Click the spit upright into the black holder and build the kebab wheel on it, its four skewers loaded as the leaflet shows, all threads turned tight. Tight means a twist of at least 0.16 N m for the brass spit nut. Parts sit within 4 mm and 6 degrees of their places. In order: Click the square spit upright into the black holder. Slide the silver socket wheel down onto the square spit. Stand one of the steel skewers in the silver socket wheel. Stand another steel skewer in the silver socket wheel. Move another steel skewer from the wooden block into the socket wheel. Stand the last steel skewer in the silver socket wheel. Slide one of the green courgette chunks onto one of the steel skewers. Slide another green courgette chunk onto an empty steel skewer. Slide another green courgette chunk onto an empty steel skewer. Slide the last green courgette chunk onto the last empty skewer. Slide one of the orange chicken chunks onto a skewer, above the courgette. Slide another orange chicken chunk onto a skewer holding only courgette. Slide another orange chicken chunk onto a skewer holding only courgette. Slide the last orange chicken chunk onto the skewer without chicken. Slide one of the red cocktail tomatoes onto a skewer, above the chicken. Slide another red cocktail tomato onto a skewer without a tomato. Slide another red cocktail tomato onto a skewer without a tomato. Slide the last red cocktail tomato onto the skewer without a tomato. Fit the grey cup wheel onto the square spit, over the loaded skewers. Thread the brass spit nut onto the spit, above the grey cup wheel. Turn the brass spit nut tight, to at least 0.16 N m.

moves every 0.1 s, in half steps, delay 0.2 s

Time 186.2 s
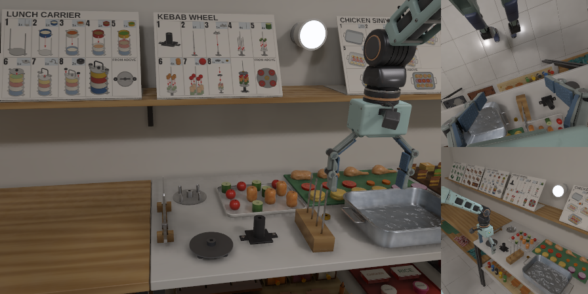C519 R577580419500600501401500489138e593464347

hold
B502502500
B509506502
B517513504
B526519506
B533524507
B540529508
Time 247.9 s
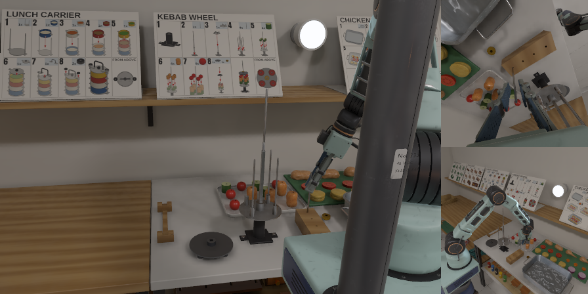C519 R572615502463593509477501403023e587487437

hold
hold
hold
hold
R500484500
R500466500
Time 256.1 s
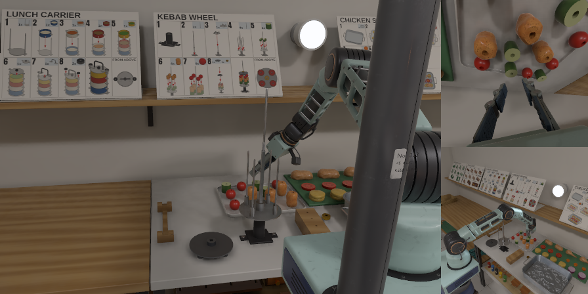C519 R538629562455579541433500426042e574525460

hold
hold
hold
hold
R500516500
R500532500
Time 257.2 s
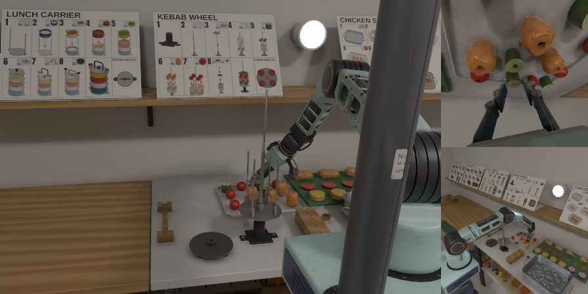C519 R537639562455579543431500427042e574532462

Re502504501
hold
hold
R500500500500500500488
hold
hold
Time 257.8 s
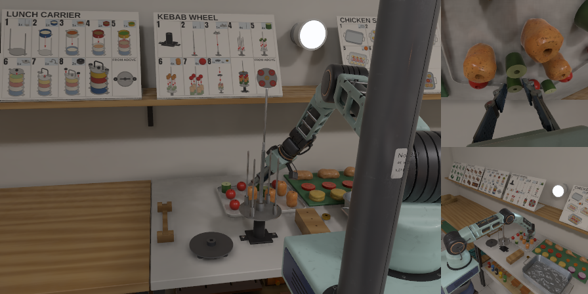C519 R537641563455578543431501427042e574535462

hold
hold
R500500500500500500495
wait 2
R499476497
R501450491498496499500
R504422467498490496500
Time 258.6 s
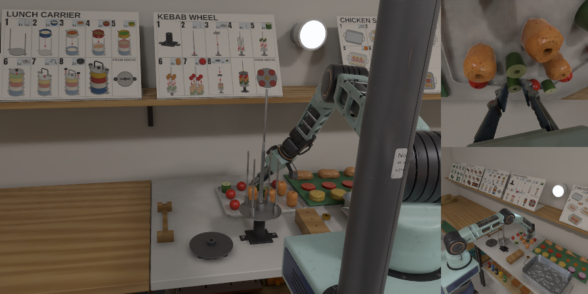C519 R537641563455578543431501427033e574535462

R505406439496486495500
R510396421496482495500
R510398414493480496500
R511406412492480495500
R509408411494480494500
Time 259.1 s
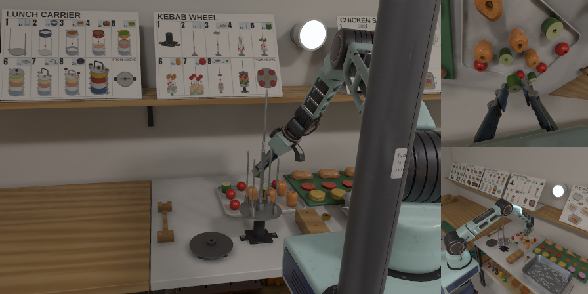C519 R539620551454580538438502421033e576512455

R510406409494480494500
R511408408493478496500e495422430
R512410406495476497500e498428425
R512412403497474498500e503436424
R509416399499472502500e508440420
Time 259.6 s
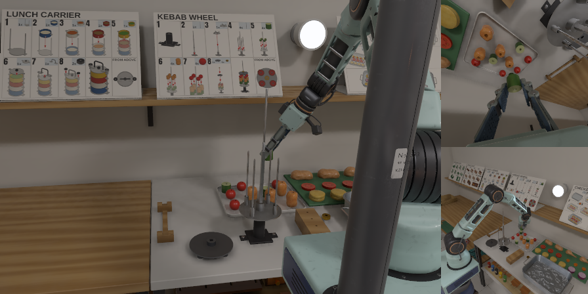C519 R542595527453584527453502412033e577486437

R506422397500470504500
R502432392498472506500
R498440387499474509500
R492450386500478512500
R490464396498482511500
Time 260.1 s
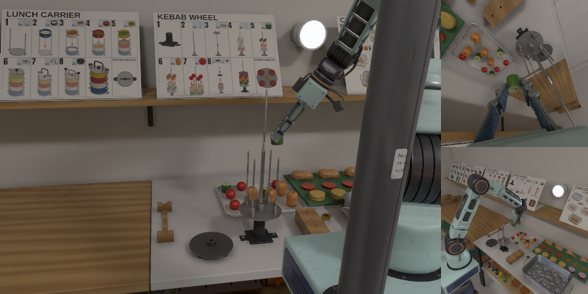C519 R544574499447583515475502403033e578470414

R491486425497486508500
R493504455498488503500
R496508481
hold
hold
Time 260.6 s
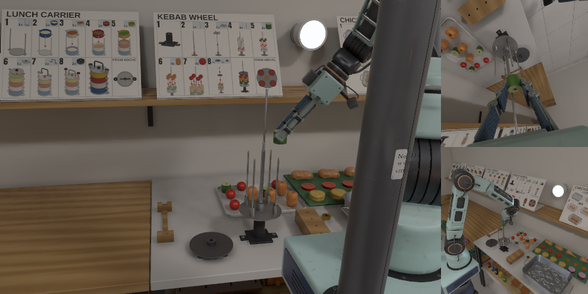C519 R542567476440579507489501401033e578464399

hold
hold
R500516500
R500534500501500503500
R499542502
R502542501
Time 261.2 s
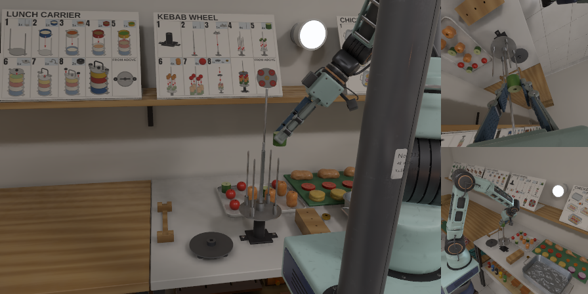C519 R542569476440579506490501400033e578464400

R501532498
R500524500
R500512500
hold
hold
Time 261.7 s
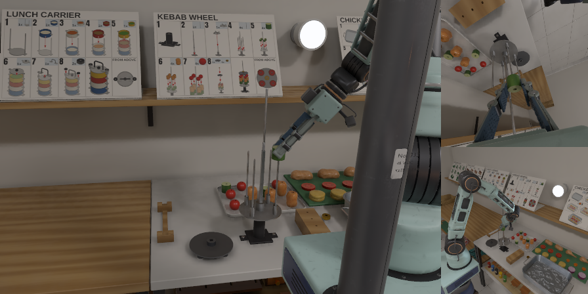C519 R542578476438578506490501400033e580466406

R500518500
R500540500
R500570500
R502590501
R500598500
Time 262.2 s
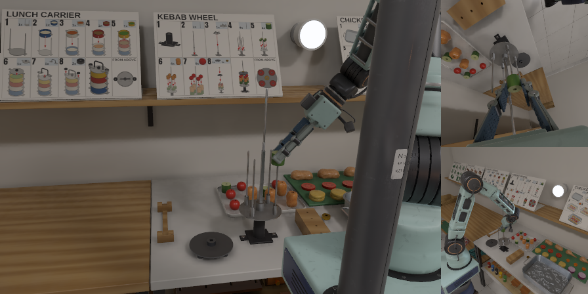C519 R542583476438579506490500400033e581468409

R501596498
R501576498
R501552498
R500538500
R500524500501500498500
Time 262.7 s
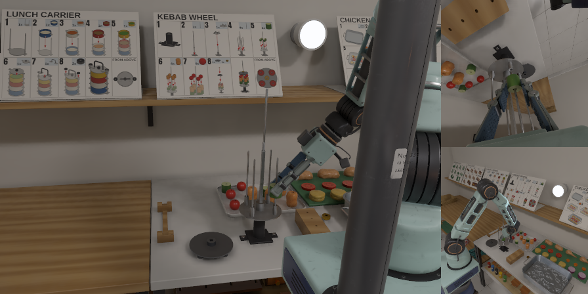C519 R542605476438578506491500400033e587478426

R500512500
hold
hold
hold
R500502500500500500510
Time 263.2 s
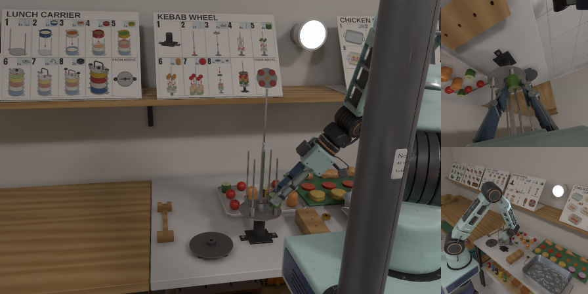C519 R542613476439579507490501400033e588481429

R500502500500500500508
hold
hold
hold
hold
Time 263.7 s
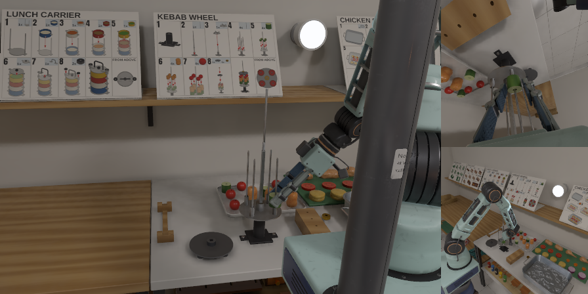C519 R542613476439579507490501400042e589482430

R513482499
R528466504500502500500
R547458527500510500500
R555464556499518502500e500492488
R544492587499526502500
R522522607499532502500
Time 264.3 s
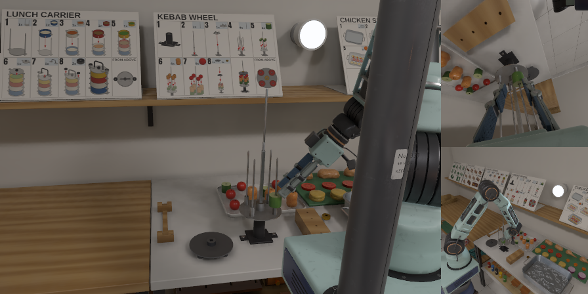C519 R549606480439579510485501401042e589478425

R494542610500534500500
R467548604501534498500
R440542595501528498500
R424534589501518498500
R420528589503512499500
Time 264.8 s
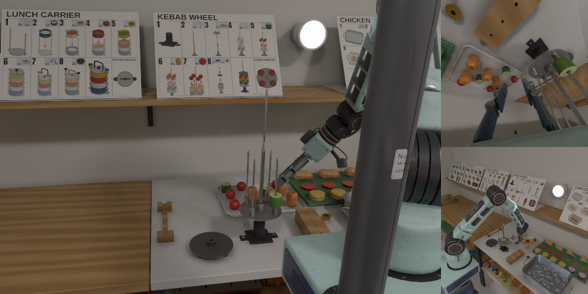C519 R551612505443578524461500408042e588487436

R418526592503510499500
R420526592503508499500e435556546
R423526591503506499500
R421526594502506501500
R425528592502506501500
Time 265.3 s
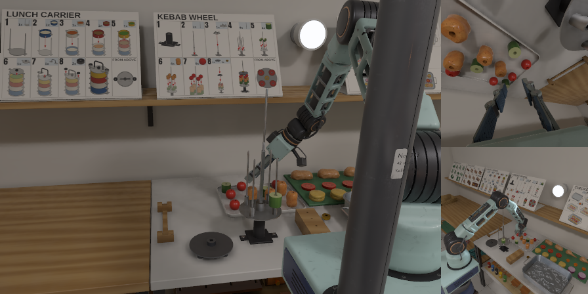C519 R528620532446579531450500413042e575501449

R429528585503506499500
R437528576503506499500
R457526553503506499500
R476522530
R490512512502504501500
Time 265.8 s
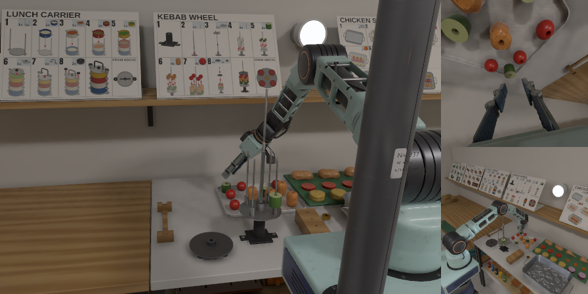C519 R510627554448579533447500415042e558523458

R495504504
hold
hold
hold
R500516500
R502532501
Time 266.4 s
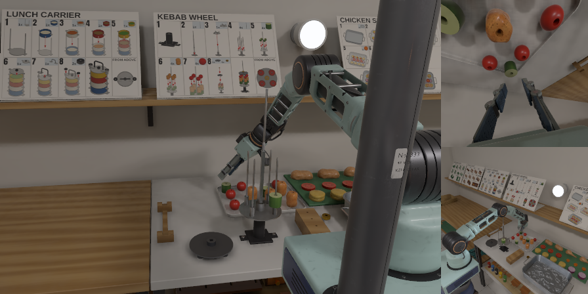C519 R508629557448578534445500416042e556529460

R502546501
R501546503
R500540500
R500526500
R500512500
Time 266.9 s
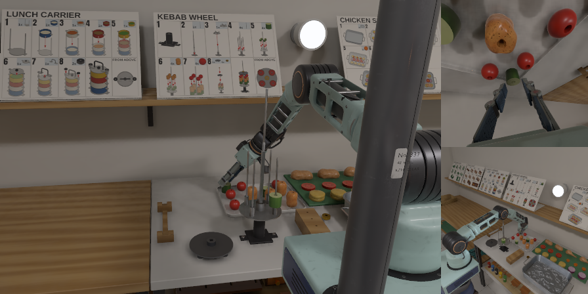C519 R508637557448579534445500416042e556535461

hold
hold
hold
R500500500500500500488
hold
hold
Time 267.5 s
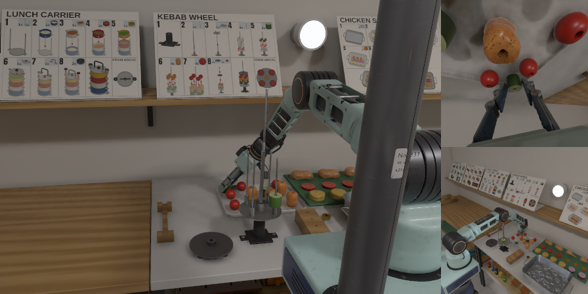C519 R508641557448578534445500416042e557538462

hold
hold
R500500500500500500495
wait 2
R500480500
R503458495502498501500
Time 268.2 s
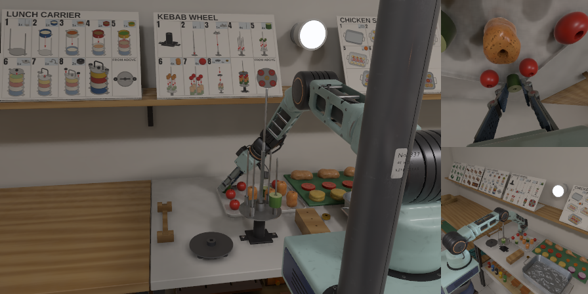C519 R508641557448578534445500416033e557538462

R516432475503490502500e517428487
R529416450502482504500
R537408438501478506500
R540410433501476506500
R538412432500476504500
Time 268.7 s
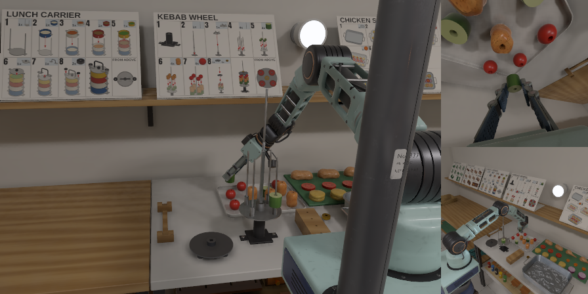C519 R512625550444576532452502412033e561523459

R540408430500476504500
R537408431498476503500
R536410433499476502500e517432454
R533404433498476499500
R528402433498476496500
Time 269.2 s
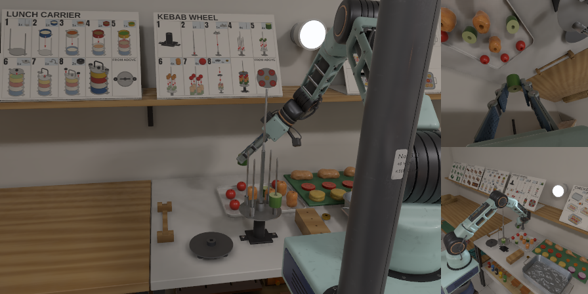C519 R523602532436574521471502404033e573500449

R527404432495476492500
R527408427496478491500
R530416419497480493500
R533430414498484496500
R536448414498486496500
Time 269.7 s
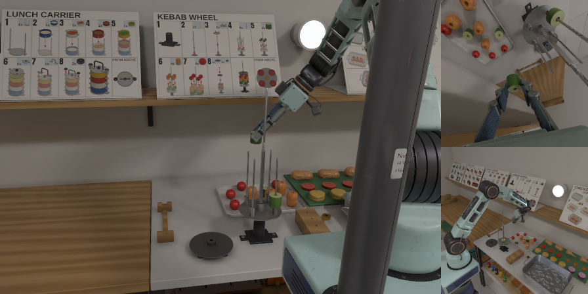C519 R531576513438578508490502401033e575482433

R533464419498486499500
R522486443497490501500
R511504467497492501500
R504508486
hold
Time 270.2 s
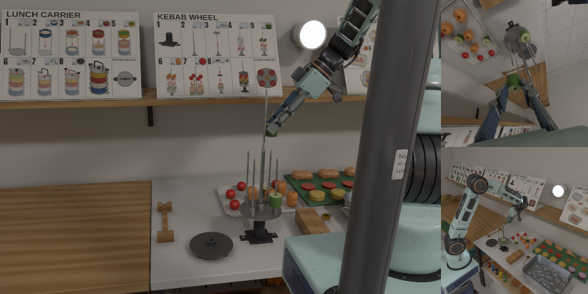C519 R538567493438579501500502400033e577471416

hold
hold
hold
R502516501
R502532501498500499500
R502540501
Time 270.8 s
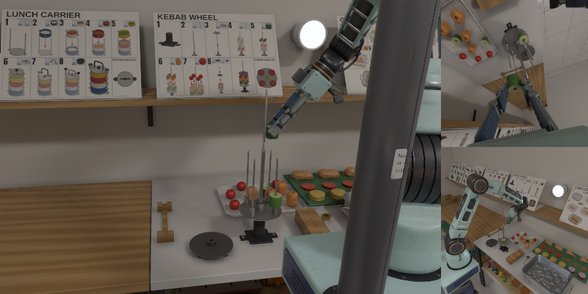C519 R539568492438579500502501400033e577471416

R500540500
R500532500
R500522500
R501512498
hold
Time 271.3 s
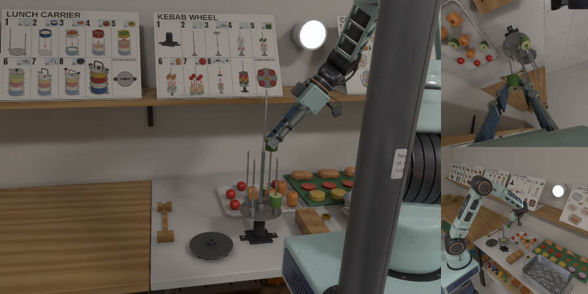C519 R539577492439579499502500400033e578474421

hold
hold
R499518502
R500540500
R500570500e501524536
R500590500e503534547
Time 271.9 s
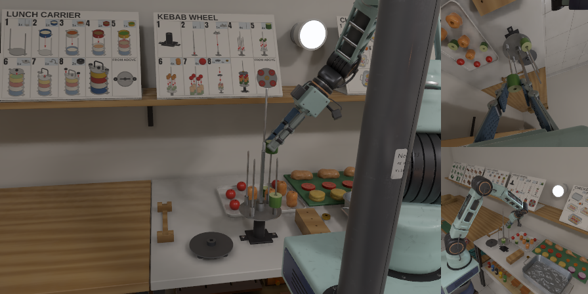C519 R539580492439579499502500400033e578474422

R498600499e507542552
R500594500e509542549
R503576499e509536539
R501556498
R500536500
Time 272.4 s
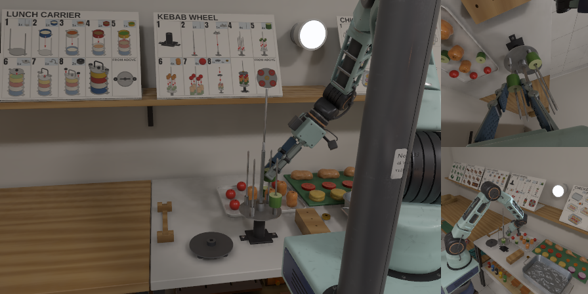C519 R539603492438579498502500400033e580484434

R500524500
R500512500
R500504500
hold
hold
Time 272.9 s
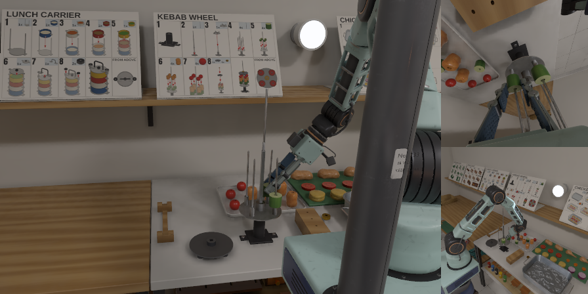C519 R539612493439579499502500400033e581489439

R500502500500500500510
R500502500500500500508
R500500500
hold
hold
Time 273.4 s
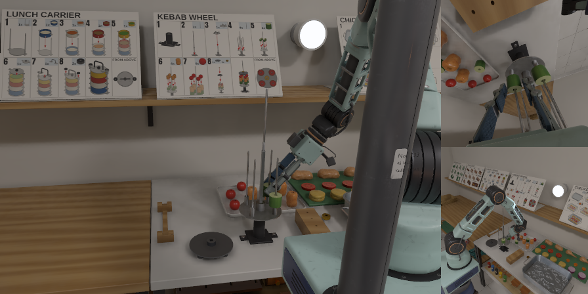C519 R539613493439579499502500400041e581489439

hold
hold
hold
R512486500
R525474506501498498500
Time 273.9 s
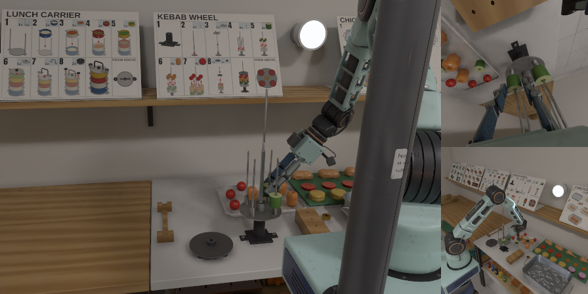C519 R539612493439579499502500400041e581489439

R541472528501488491500
R546484555501478484500
R523510579500476481500
R489532588502478482500
R457550582504482483500
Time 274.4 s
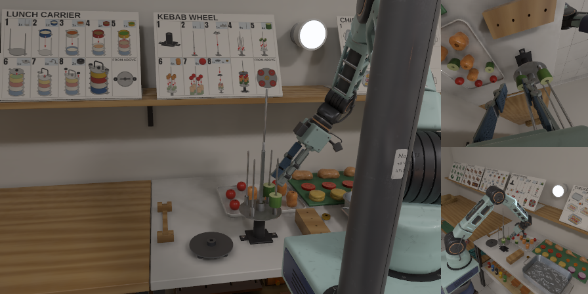C519 R548607501446584494513501401041e580490440

R442562570506486483500
R446568551506490483500
R458568537505492484500e446558525
R477552521505496492500e464540515
R487536509505498496500e483522508
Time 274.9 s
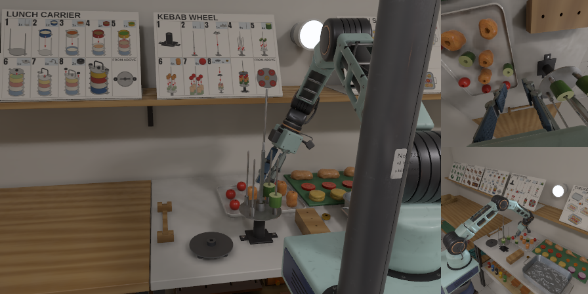C519 R537622519461591488527499404041e568509454

R498516503
hold
hold
hold
hold
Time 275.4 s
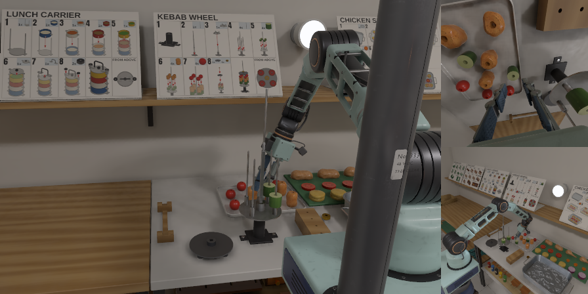C519 R535628522464593490529501404041e563515456

R500516500
R500532500
R500544500498502499500
R500546500
R498538499
R500526500
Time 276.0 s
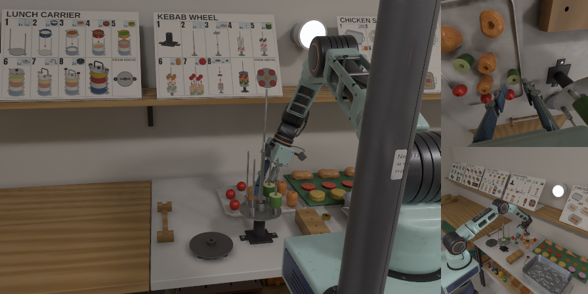C519 R535634522464593490528500404041e563519458

hold
R500504500
hold
R500500500
R500500500500500500488
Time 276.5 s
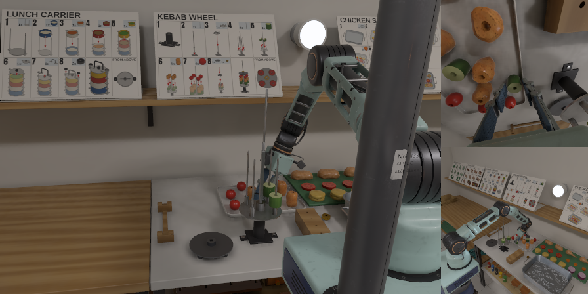C519 R534640522464593490528500404041e563523459

hold
hold
hold
hold
hold
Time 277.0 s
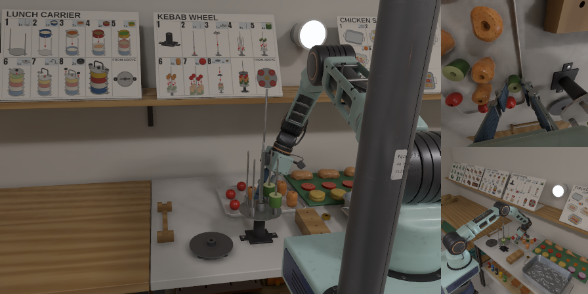C519 R534640521464593490528500404033e563523459

R500478500501500503500
R501456498500504507500
R502438497496516521500
R502436494490526534500
R504436493493532541500e572466487
R503436492495534542500
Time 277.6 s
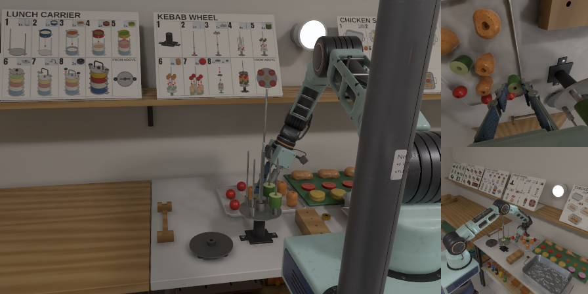C519 R534632521457590491523501403033e568517457

R501436491499534542500
R502436494501534543500
R501434491504536543500
R499432490505534541500
R498426489508534540500
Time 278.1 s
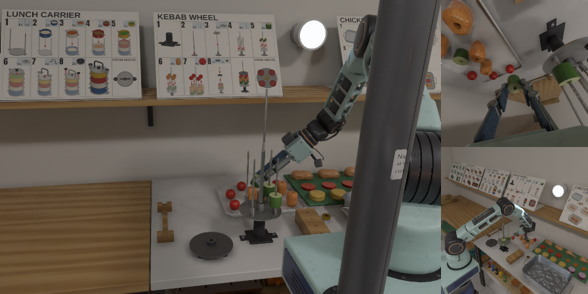C519 R535615519426567508491501400033e589507451

R498420489512536541500e568474456
R494410484516534538500
R488400481515532536500
R482388477513524527500
R475382472510512518500
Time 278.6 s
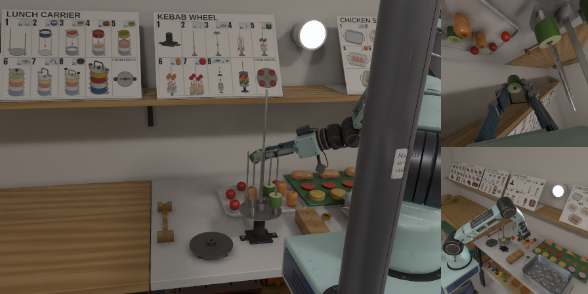C519 R534595515415535539459501409033e607499439

R464384470502496504500
R460394470495482492500
R459408472492472483500
R463426472489466476500
R467442474489460472500
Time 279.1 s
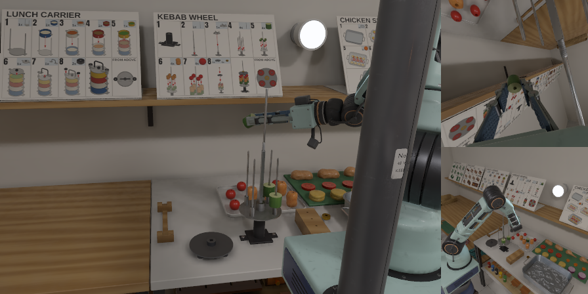C519 R527564508415524546453501412033e603480422

R472452477492458469500
R475462479493456470500
R480474483496458469500
R485482483498456470500
R486488484502456471500
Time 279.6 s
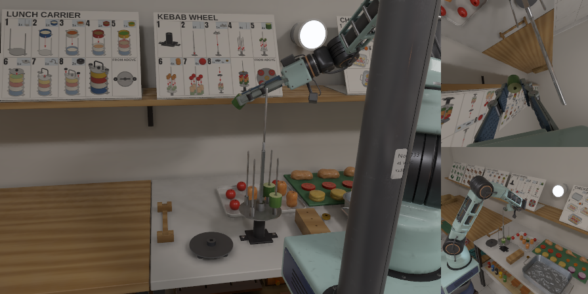C519 R518549500414550511487501401033e589473416

R489494484504454472500
R494500484504454474500
R499506487508454477500
R500512488509452478500
R503516488510452480500
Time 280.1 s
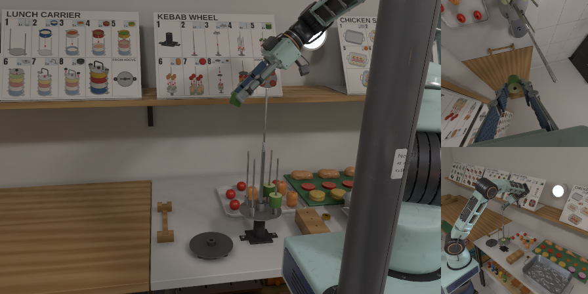C519 R515546496434572480529500404033e582478427

R505522489511452483500
R509528489514450485500
R508532491513450487500
R511536490515450488500
R514540492514450490500
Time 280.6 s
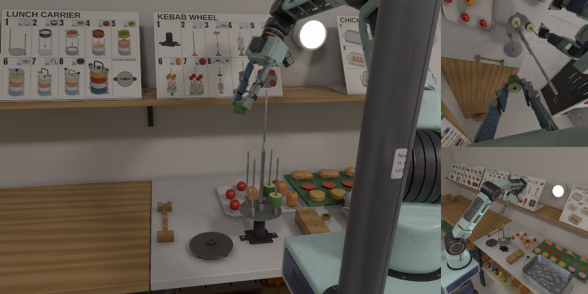C519 R517551493462585464568500427033e574485436

R515544491514452492500
R513546494513454494500
R512540496509466496500
R508530498504478498500
R504516500
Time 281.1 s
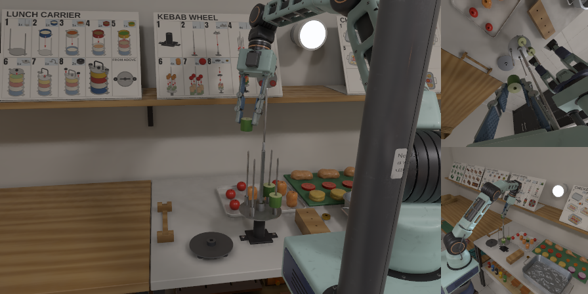C519 R520562491487592463594500466033e568488439

hold
hold
hold
hold
R500516500502500501500
R501532503
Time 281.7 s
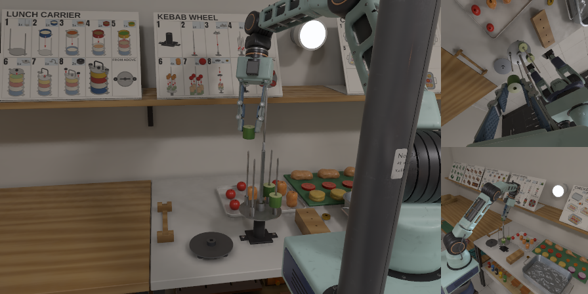C519 R521566491491593464597499475033e568489439

R502540504
R502540501
R500532500
R500522500
R500512500
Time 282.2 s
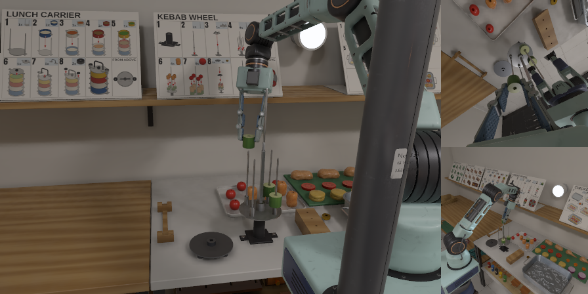C519 R522574491491593464597500475033e568490441

hold
hold
R500518500
R500540500
R500570500
